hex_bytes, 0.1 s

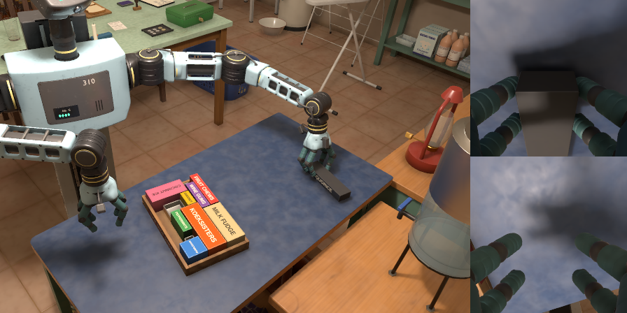R -284 798 735, 2 100 -1, -94 2 -33, 43, tips 18 -30 131, 19 30 131, -19 30 131, -19 -30 131. L 313 885 1072, 12 97 -21, 87 0 49, 40, tips 19 27 131, 19 -29 131, -19 -29 131, -19 27 131. Base. Camera 913, 3 62 78, 100 -5 0

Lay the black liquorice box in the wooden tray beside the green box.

7F47C77E685685566F9C48008008008008008008008008008008008007D679272482D81C81FC6D800800800800800800800800800800800800800800800
